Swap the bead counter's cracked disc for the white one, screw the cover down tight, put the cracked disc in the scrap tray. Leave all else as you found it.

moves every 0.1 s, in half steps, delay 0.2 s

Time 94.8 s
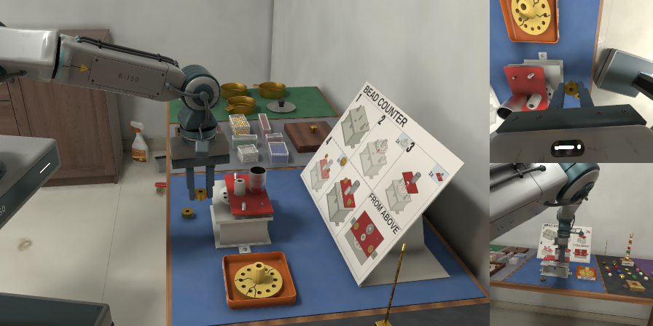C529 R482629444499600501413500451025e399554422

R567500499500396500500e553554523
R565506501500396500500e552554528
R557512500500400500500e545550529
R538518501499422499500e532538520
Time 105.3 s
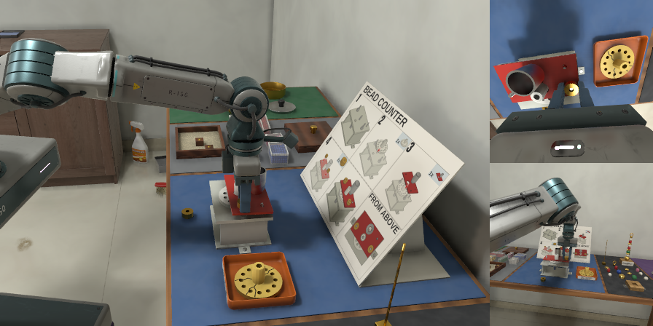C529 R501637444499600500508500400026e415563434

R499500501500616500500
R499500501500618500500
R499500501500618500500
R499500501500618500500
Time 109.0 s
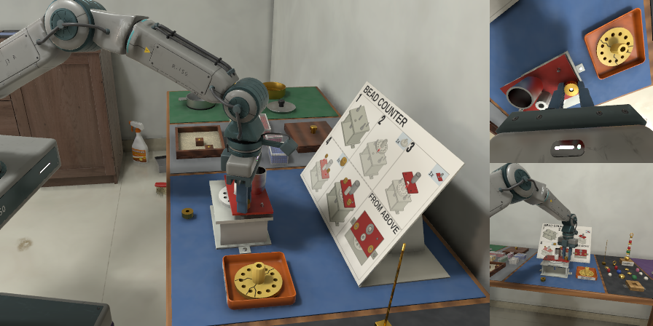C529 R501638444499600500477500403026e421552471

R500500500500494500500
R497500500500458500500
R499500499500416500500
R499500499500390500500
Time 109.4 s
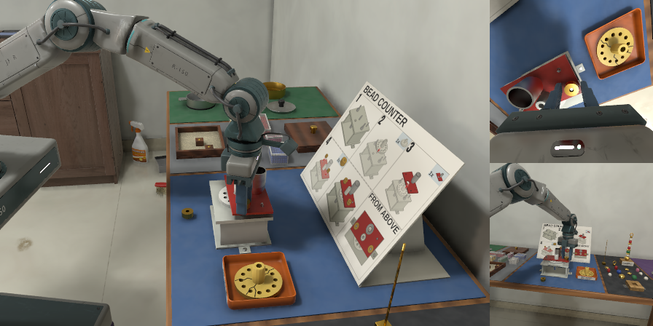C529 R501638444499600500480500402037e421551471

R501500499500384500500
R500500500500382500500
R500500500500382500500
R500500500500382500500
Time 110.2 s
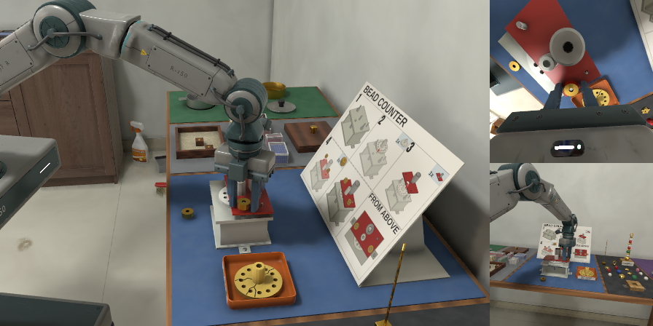C529 R501638444499600500598501482037e419551461

R500500500500382500500
R500500500500382500500
R500500500500382500500
R500500500500384500500
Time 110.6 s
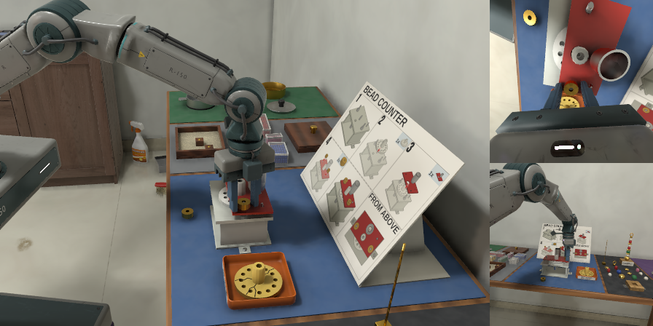C529 R501638444499600500580500560037e418551456

R499500501500384500500
R499500501500382500500e496508469
R499500499499382501500
R499500499500382500500
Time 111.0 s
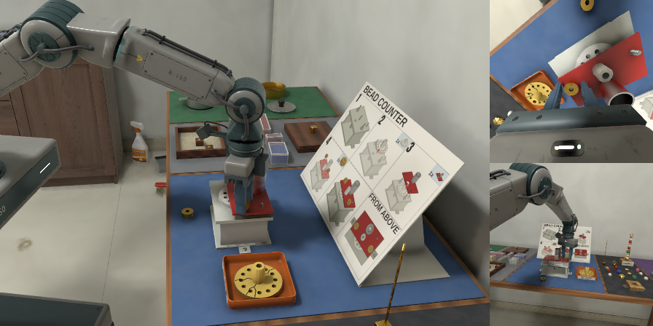C529 R501638444500600501511499599037e417552451

R501500501500384500500
R500500500500384500500
R500500500500382500500
R500500500500382500500
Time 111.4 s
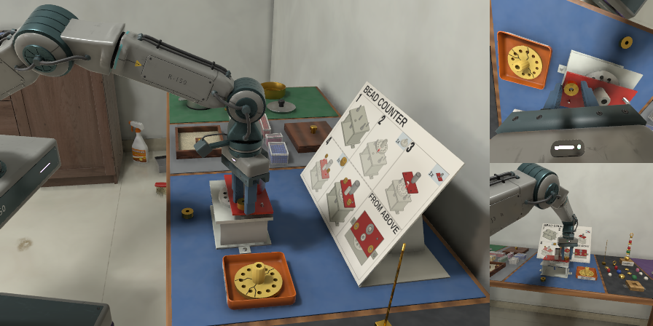C529 R501638444499600501427499568037e416554446

R500500500500382500500
R500502500500382500500e497518473
R500500500500382500500
R499500499500384500500
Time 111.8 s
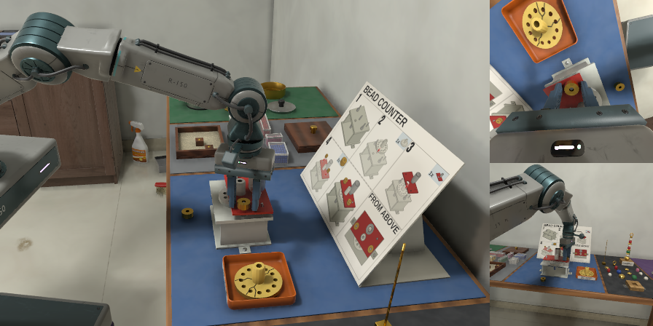C529 R501638444499600501400499492037e416557441

R500500500500384500500
R500500500500382500500
R500500500500382500500
R500500500500382500500
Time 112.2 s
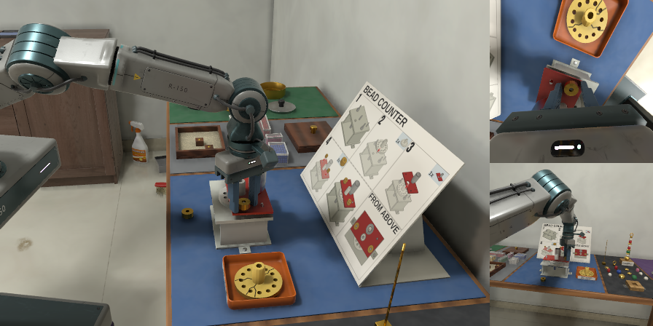C529 R501638444499600500438499422037e416560438

R500500500501388499500e497522476
R500500500501424499500
R499500499500468500500
hold
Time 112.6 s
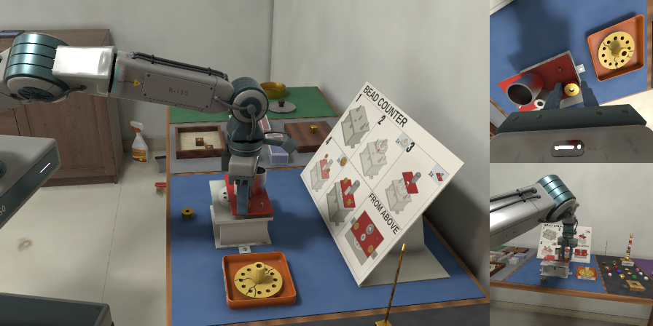C529 R501638444499600501505501400037e415564433

R500500500500500500478
hold
hold
R500500500
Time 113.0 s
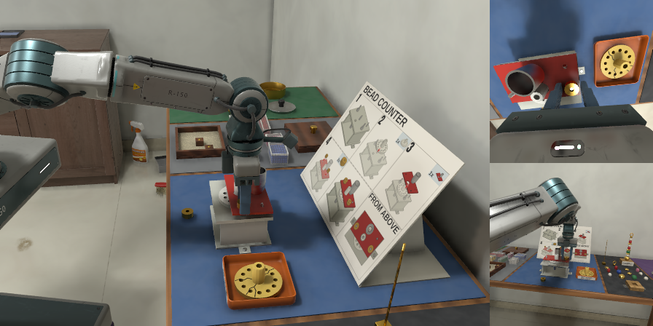C529 R501637444499600500508500400026e415563434

R500500500500506500500
R500500500500542500500
R500500500500584500500
R500500500500612500500e502488511
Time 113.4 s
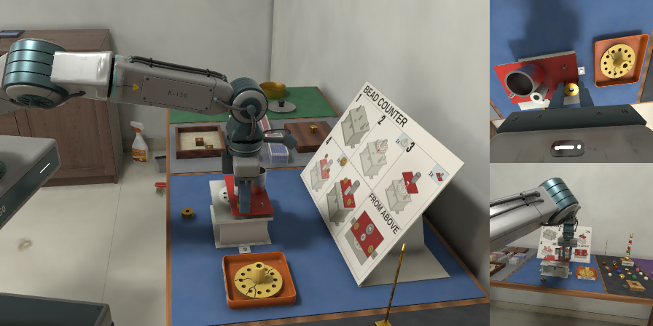C529 R501637444499600500490500401026e415563434

R500500500500618500500
R500500500500618500500
R500500500500616500500
R500500500500618500500
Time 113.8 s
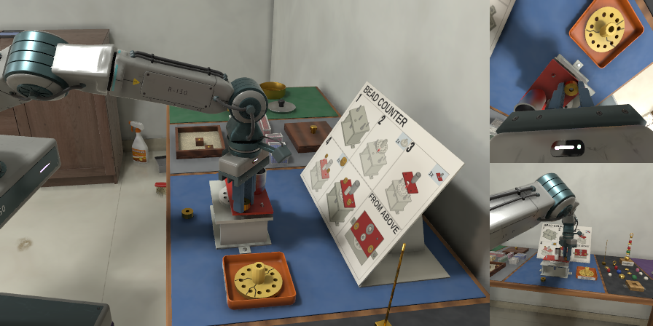C529 R501638444499600500420500440026e415560437

R500500500500618500500
R500500500500618500500
R500500500500616500500e502490517
R500500500500618500500
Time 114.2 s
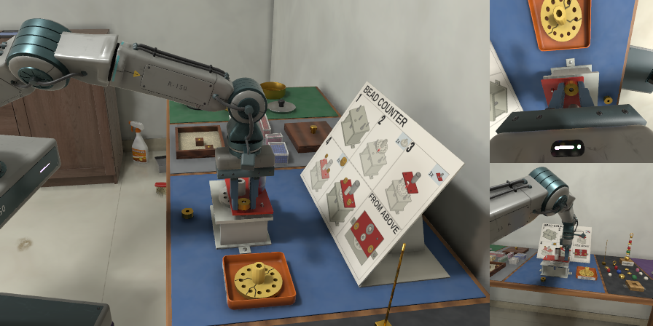C529 R501638444499600501400499507026e416557442

R500500500500618500500
R500500500500618500500
R500500500500616500500
R500500500500618500500
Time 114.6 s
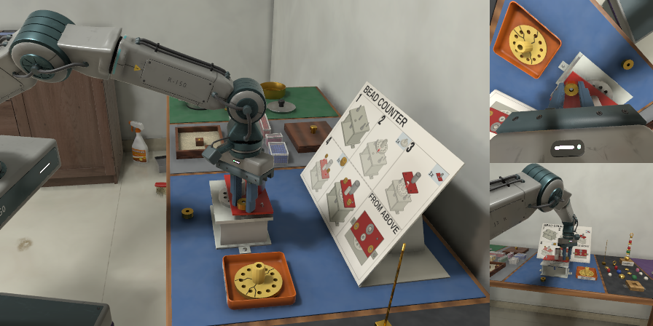C529 R501638444499600501438499578026e416554446

R500500500500618500500
R500500500500618500500e505492520
R500500500500616500500
R500500500500618500500
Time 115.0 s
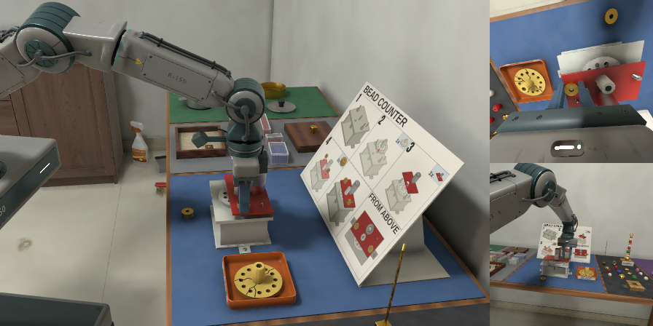C529 R501638444500600500525500597026e417552451

R500500500500618500500
R500500500500618500500
R500500500500616500500
R500500500500618500500
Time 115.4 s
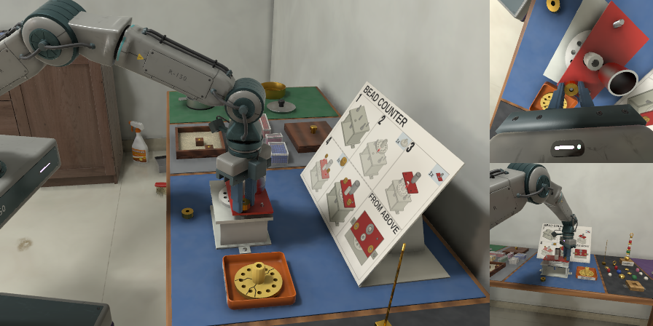C529 R501638444499600500588501547026e418551456

R500500500500618500500
R500500500500618500500
R500500500500616500500e505500520
R500500500500616500500
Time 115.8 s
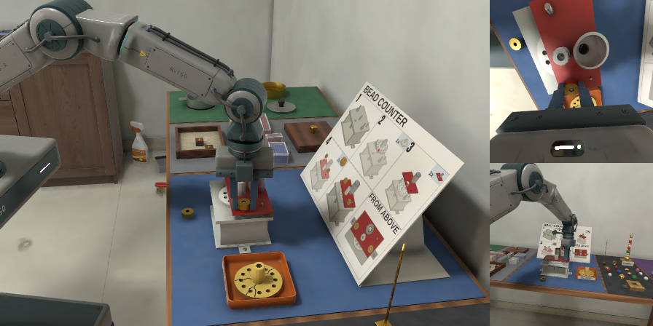C529 R501638444499600500597501477026e419551462

R500500500500618500500
R500500500500618500500
R500500500500618500500
R500500500500618500500
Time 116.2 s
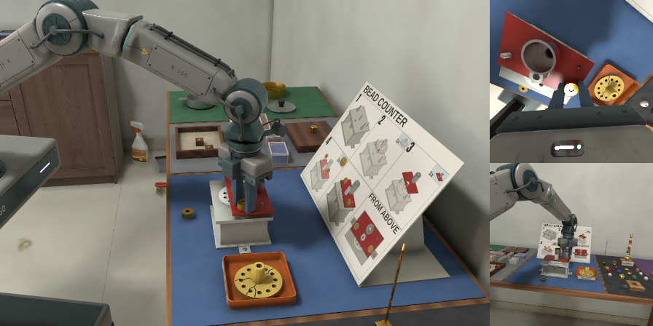C529 R501638444499600501550501413026e420551466

R500500500500614500500
R500500500500578500500
R500500500500536500500
hold
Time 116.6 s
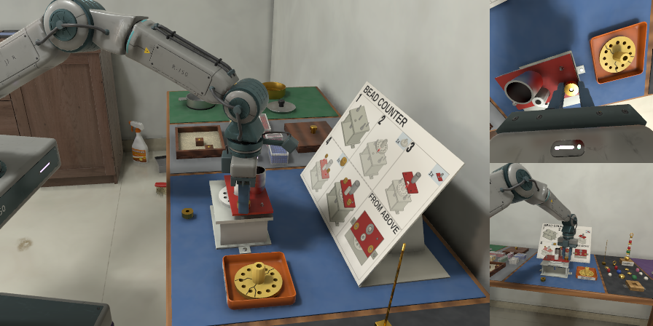C529 R501638444499600501481500402026e422552471

hold
R500500500500502500518
hold
hold
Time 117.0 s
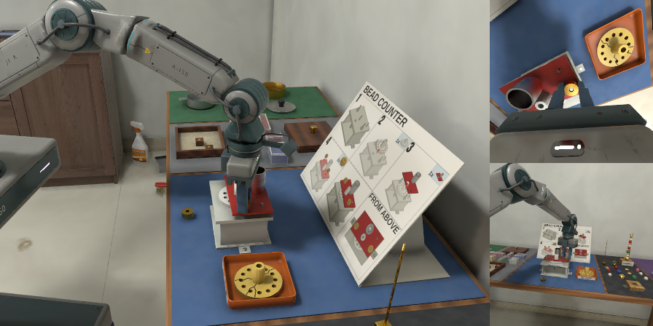C529 R501638444499600501477500403044e422552471

hold
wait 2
R499486501499498501500
R494470503499492501500
R485452511500464500500
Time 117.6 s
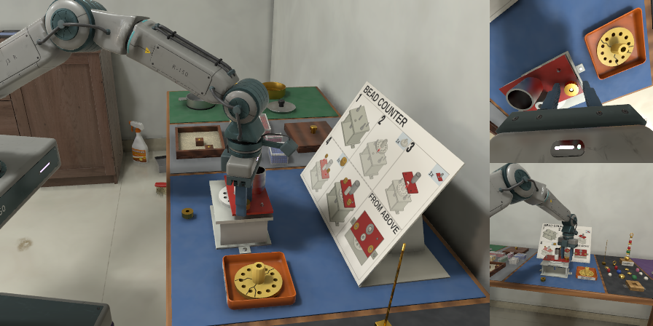C529 R501637444499600500477500403044e422552471

R472448517500432500500
R465450524500408500500
R460462528500396500500
R460476528501392501500
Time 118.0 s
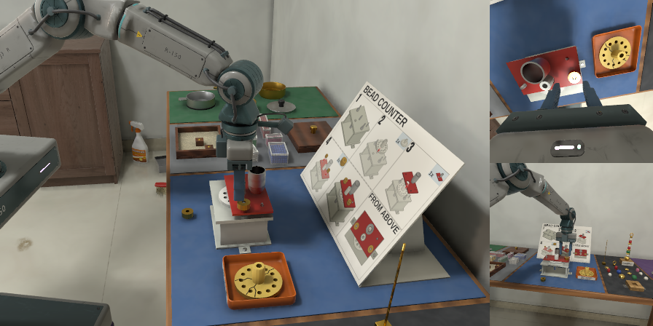C529 R496628447499600500518500402044e416543472

R462486526501392501500
R463496525500390500500
R463506525500390500500
R463514525500390500500
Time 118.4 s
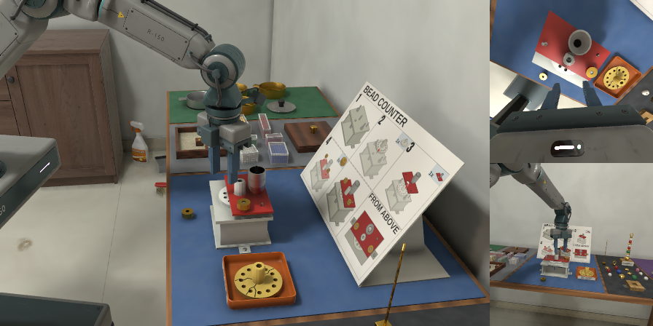C529 R487624454500600500586500450044e408534470

R465522524501390501500
R466528522501390501500
R468534521500392500500
R469540522500392500500e490496474
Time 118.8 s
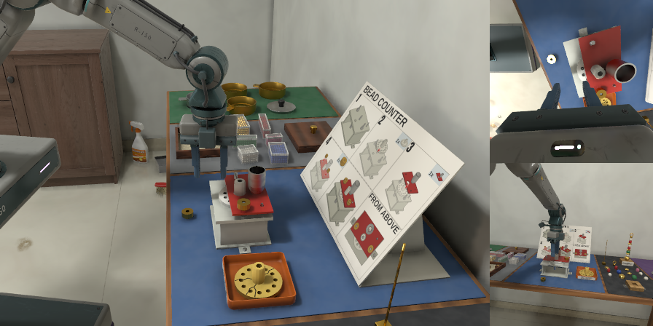C529 R480629458499600500597501524044e403530467

R469546522500392500500e493500471
R468552521500392500500e497506470
R468556521500392500500
R471558521500396500500
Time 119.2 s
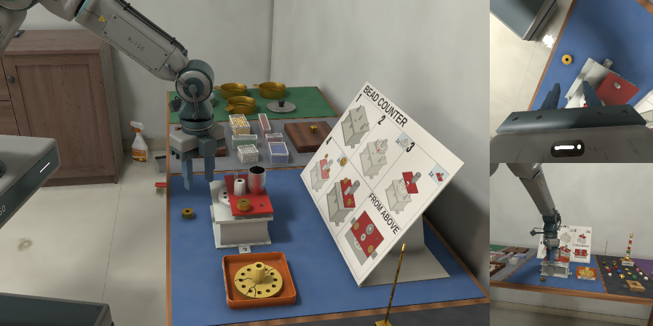C529 R475637462499600500561500579044e401530462

R475556517500404500500
R479548513500422500500
R485534511500444500500
R491518505500470500500
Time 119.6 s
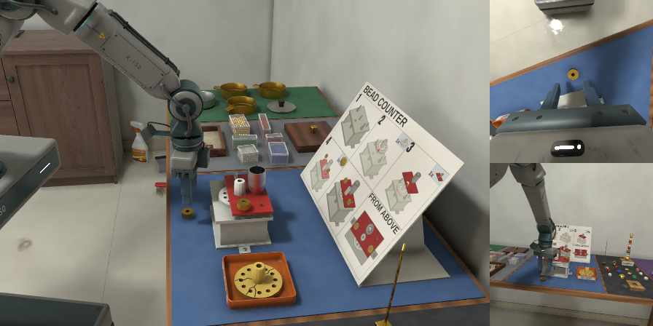C529 R469649466499600501494499600044e403533457

R497506503
hold
hold
R500510500
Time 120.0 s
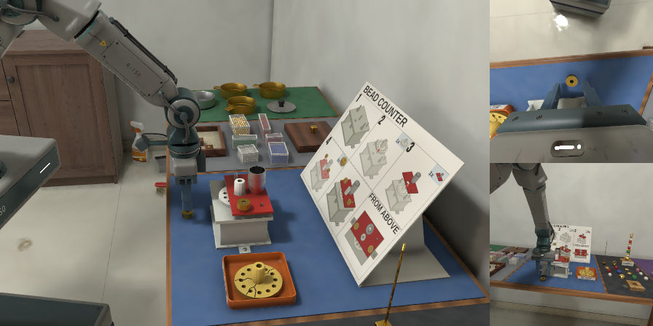C529 R468651467499600501486499599044e403533456

R500522500
R500536500
R500542500
R500534500
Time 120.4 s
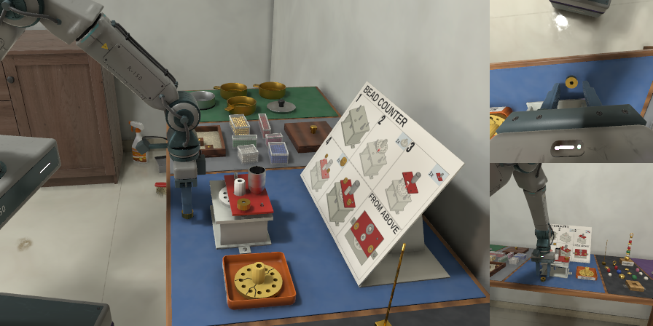C529 R468656467499600501486499599044e405535456

R500522500
hold
hold
R500500500
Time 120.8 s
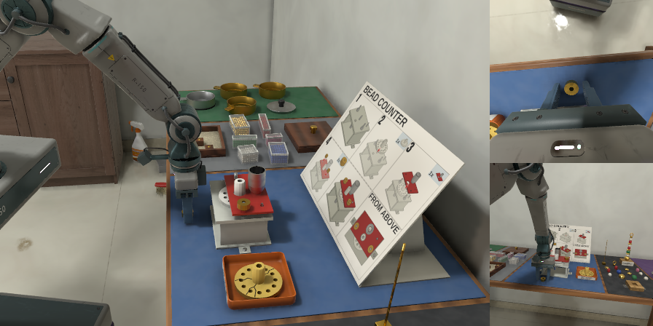C529 R468660467499600500486499599044e408538456

R500500500500500500471
hold
hold
hold
hold
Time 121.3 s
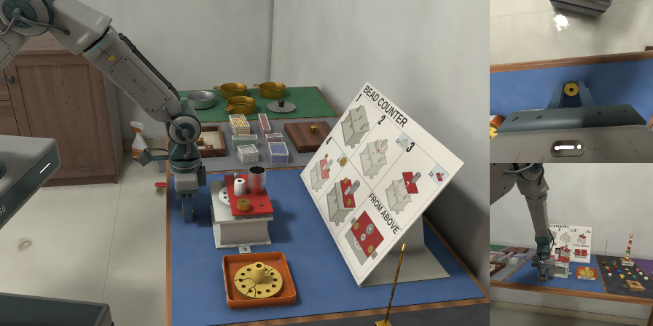C529 R468660467499600500486499599026e408538456

hold
R500486500500490500500
R500470500500476500500
R500452500500446500500
R503444500500416500500e473486467
R504438502500398500500e472490460
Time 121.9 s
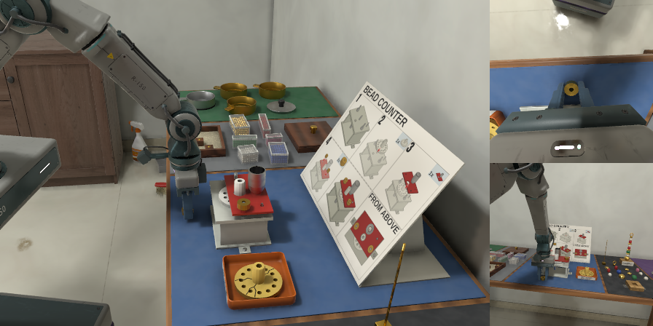C529 R468656467499600500475499597026e405536454

R507438502500392500500
R510440502500392500500
R514444504499390501500
R518450505499390501500
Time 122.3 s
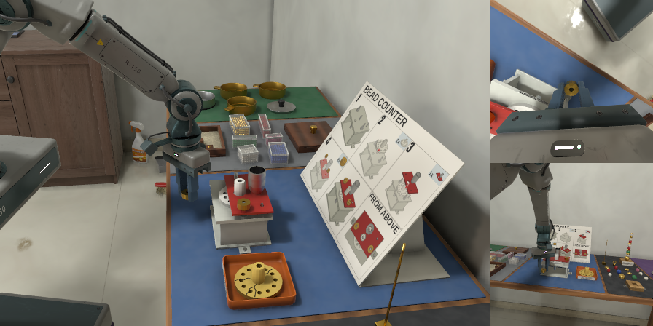C529 R470642467499600500413499549026e400534447

R522454507500390500500
R529460509501390501500
R533466510501390501500e519534470
R545476514500390500500
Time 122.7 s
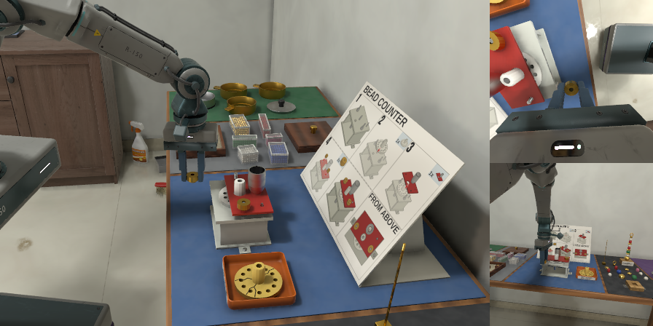C529 R474632468499600500403499474026e400537442

R552486515501390499500
R560494519500390500500
R563500519500390500500
R561506520500390500500
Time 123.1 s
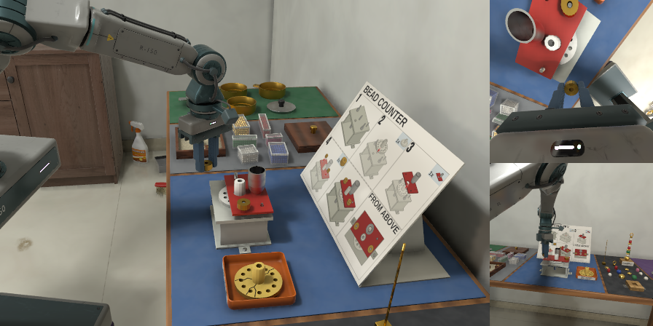C529 R483629471499600500441500419026e407546439

R554512516501396499500
R538516512501418499500
R521518505501444499500e518534500
R508512503500470500500e509520498
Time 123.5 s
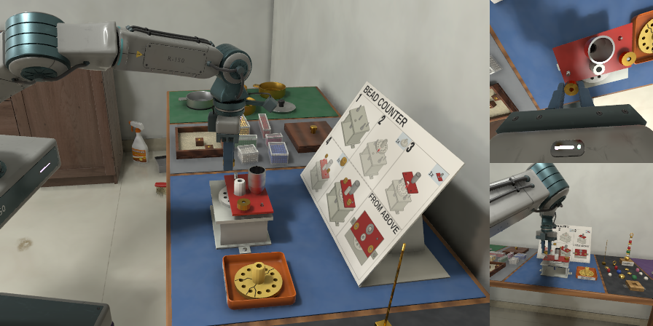C529 R495631474499600500511500401026e416557441

R503506500e503510497
hold
hold
hold
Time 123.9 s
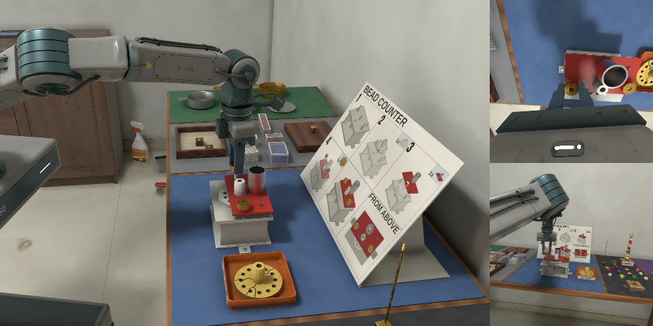C529 R496633475499600500529501404026e417560441

R500506500
R500512500
R500518500
R500516500
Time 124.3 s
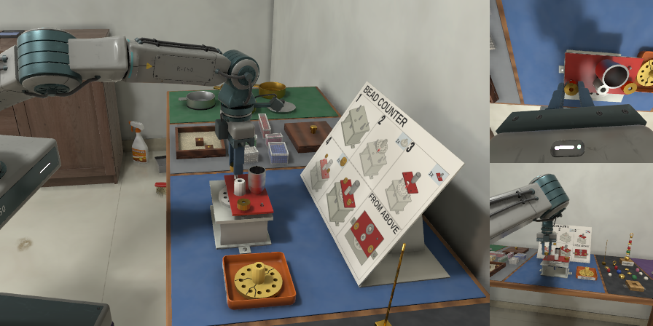C529 R496634475499600500529501404026e417561440

R499512501
R499508501
R500504500
hold
